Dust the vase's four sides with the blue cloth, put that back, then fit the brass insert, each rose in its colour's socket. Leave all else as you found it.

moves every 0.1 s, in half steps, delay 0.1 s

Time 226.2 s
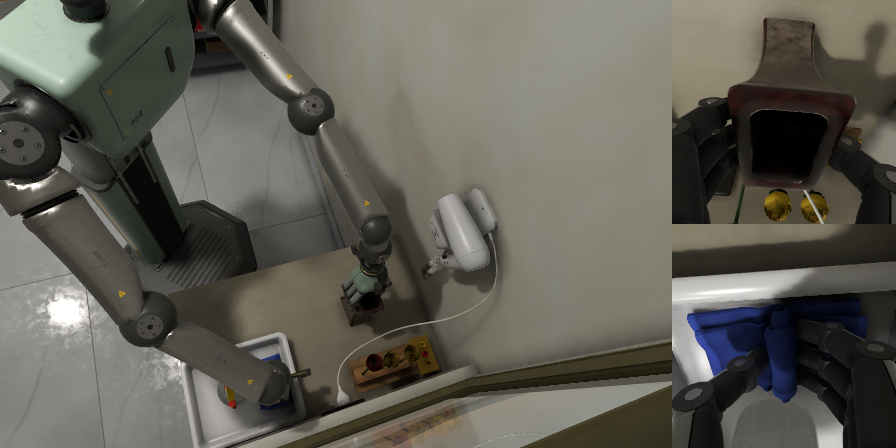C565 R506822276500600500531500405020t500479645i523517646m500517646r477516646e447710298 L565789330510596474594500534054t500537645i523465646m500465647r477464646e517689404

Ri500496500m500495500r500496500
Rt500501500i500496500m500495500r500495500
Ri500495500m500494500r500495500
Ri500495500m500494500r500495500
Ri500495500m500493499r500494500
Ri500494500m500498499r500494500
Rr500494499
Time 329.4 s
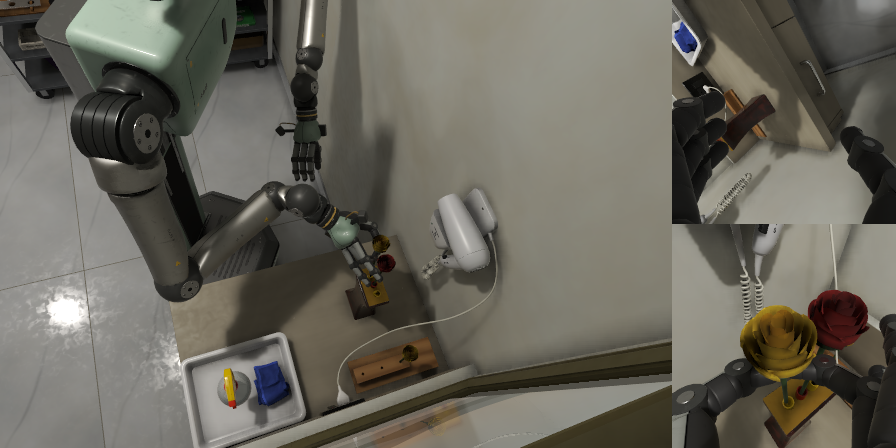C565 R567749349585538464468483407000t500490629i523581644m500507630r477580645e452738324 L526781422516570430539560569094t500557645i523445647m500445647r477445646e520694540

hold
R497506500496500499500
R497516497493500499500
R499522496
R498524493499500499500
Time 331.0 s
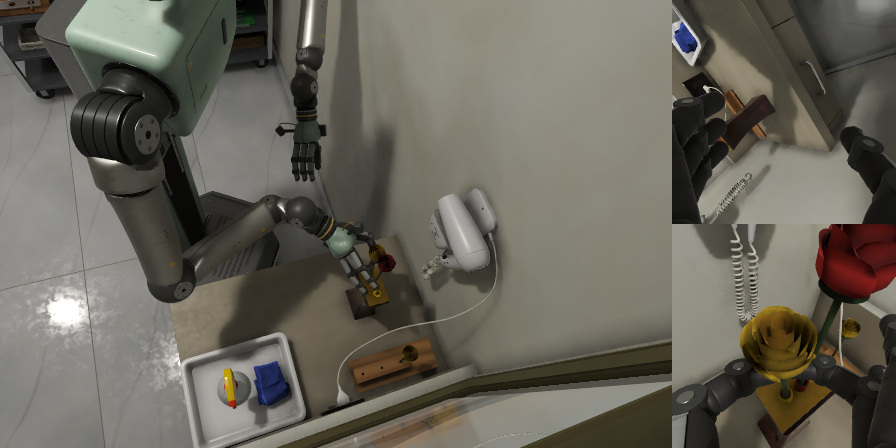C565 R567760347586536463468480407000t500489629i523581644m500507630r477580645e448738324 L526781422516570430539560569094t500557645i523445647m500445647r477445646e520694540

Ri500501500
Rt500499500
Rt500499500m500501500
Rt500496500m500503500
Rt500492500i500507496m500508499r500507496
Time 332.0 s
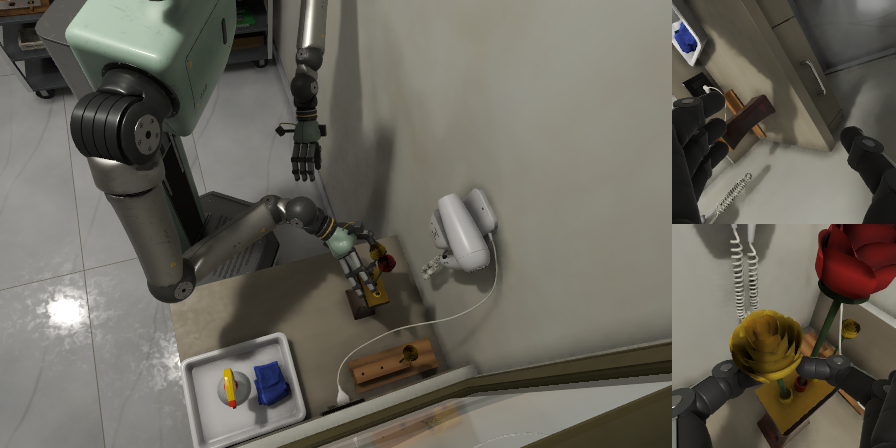C565 R567760347586536463468480407018t500481629i523593637m500516631r477595635e448738324 L526781422516570430539560569094t500557645i523445647m500445647r477445646e520694540

R476502507r500505496e493498496
R456502513
R442504514i500501499
R438508507t500501500
R447512474504508501500
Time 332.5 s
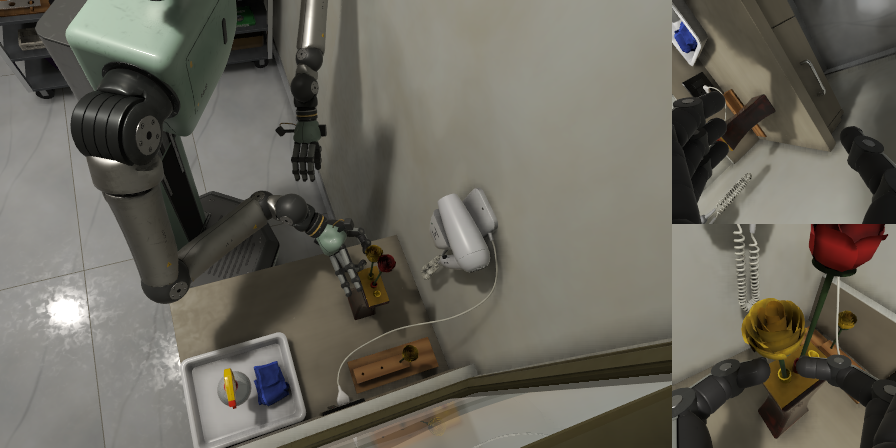C565 R558762349586537463468480407019t500480629i523602630m500517631r477602630e442738323 L526781422516570430539560569094t500557645i523445647m500445647r477445646e520694540

R461518440510516501500e474488475
R469520414511522503500t500501500e478480465
R474522403511524503500e480476461
R483526403514524503500e485474463
R493530407514522503500
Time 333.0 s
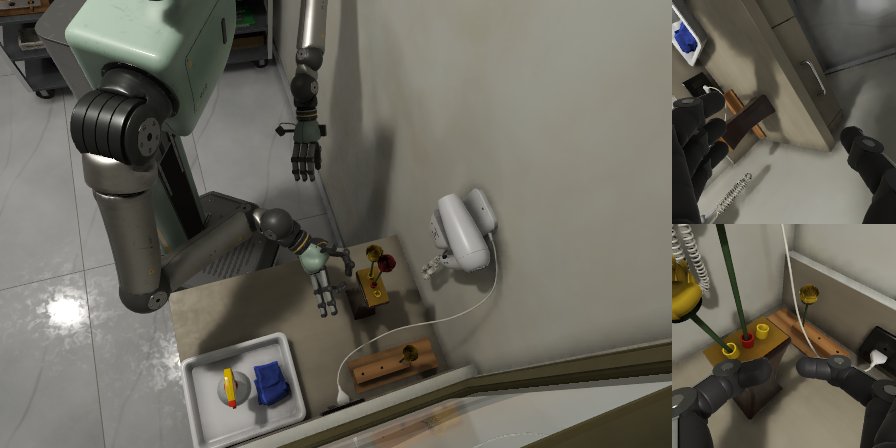C565 R549766332579541454455487411018t500482629i523602629m500517631r477602629e436734316 L526781422516570430539560569094t500557645i523445647m500445647r477445646e520694540

R508536411510518504500
R520542419507514501500
R533546426507512501500
R540548436506510503500
R544548437506508503500e533506507
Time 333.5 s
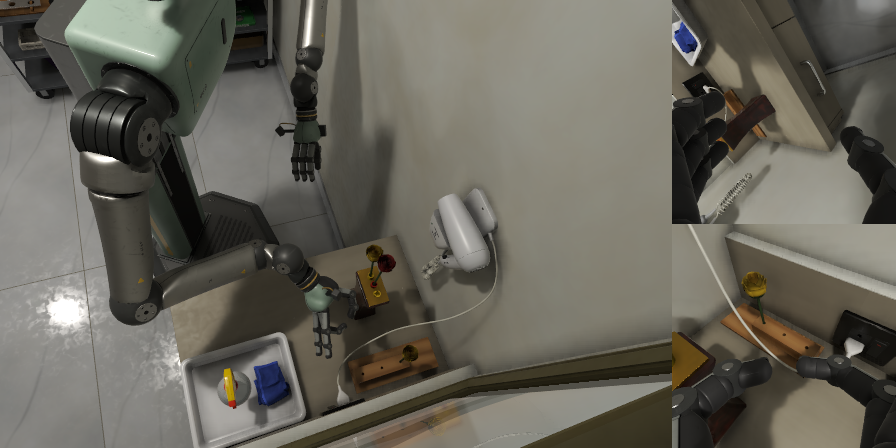C565 R553777309570547446442494419017t500482629i523603629m500517631r477602629e435730310 L526781422516570430539560570094t500557645i523445647m500445647r477445646e520694540

R546550438506508500500e537508511
R544548440506510500500e541510518
R544548443506510503500
R546542455506506503500
R548534471504504501500
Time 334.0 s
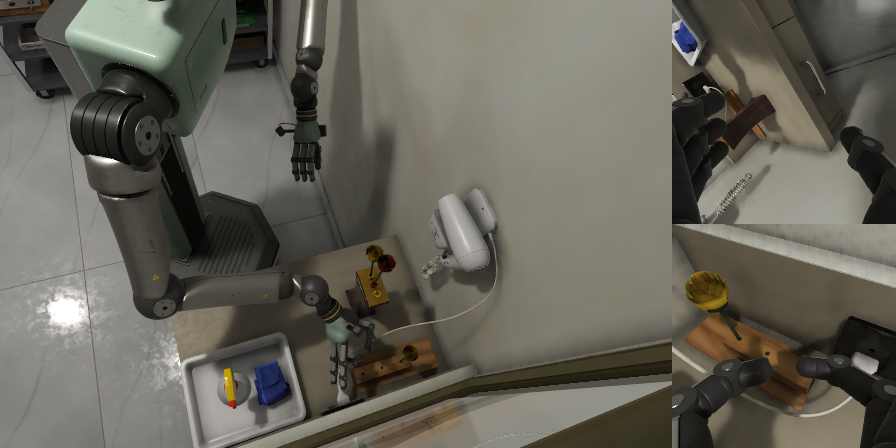C565 R566791292564551442435497424017t500482629i523603629m500517631r477602629e446733315 L526781422516570430539560570094t500557645i523445647m500445647r477445646e520694540

R549524489
R550516501
R547512506e557498524
R540510508e551494522
R523504505
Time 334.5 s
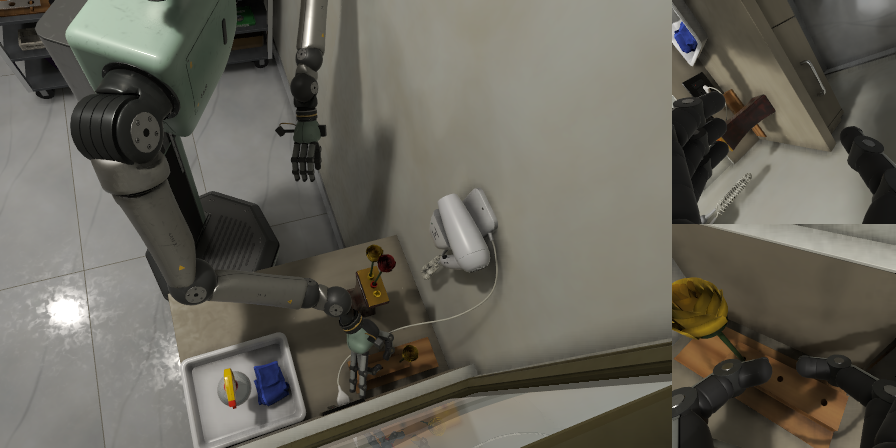C565 R581799288563552442433498426017t500482629i523603629m500517631r477602629e463734324 L526781422516570430539560570094t500557645i523445647m500445647r477445646e520694540

hold
hold
hold
hold
hold
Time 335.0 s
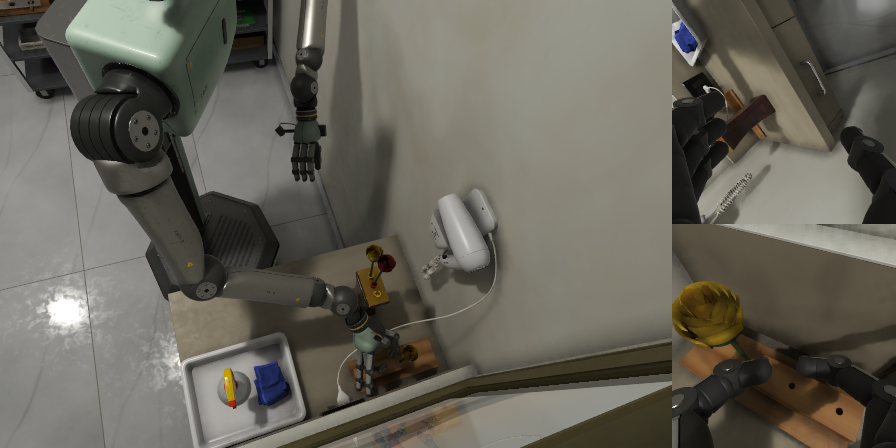C565 R583799289563552442433498426017t500482629i523603629m500517631r477602629e464734324 L526781422516570430539560569094t500557645i523445647m500445647r477445646e520694540

hold
R499500499
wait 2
R499498501
hold
R504496504
R519496510
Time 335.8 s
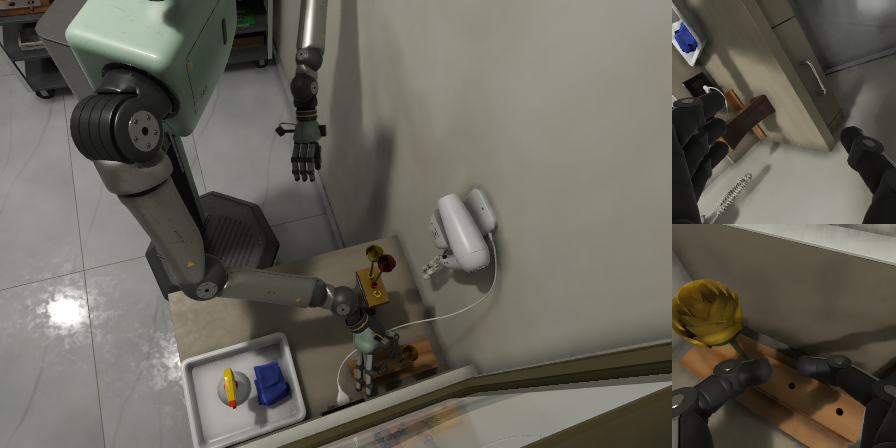C565 R584800289563552442433498426017t500482629i523603629m500517631r477602629e465734325 L526781422516570430539560569094t500557645i523445647m500445647r477445646e520694540

R529496514
R531496516501498499500
R530496515
R528494511499498499500
R524496504497500497500
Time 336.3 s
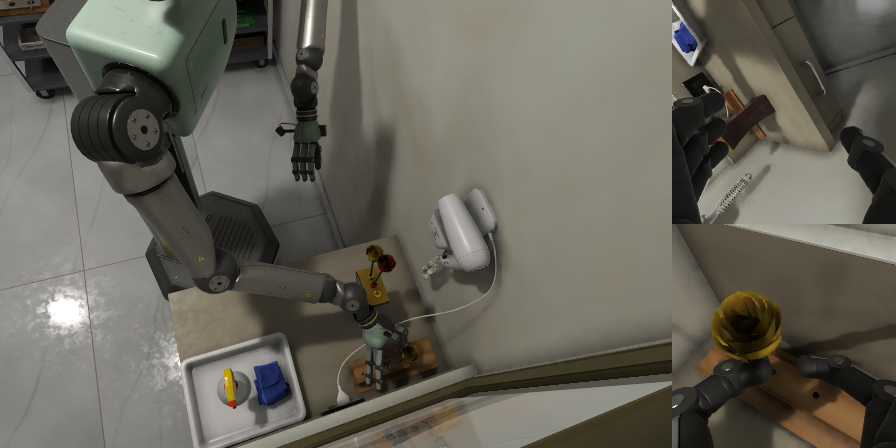C565 R591799292564552443434499425017t500482629i523603629m500517631r477602629e471733329 L526781422516570430539560569094t500557645i523445647m500445647r477445646e520694540

R520498497499502496500
R513500496497502497500
hold
hold
R496498499
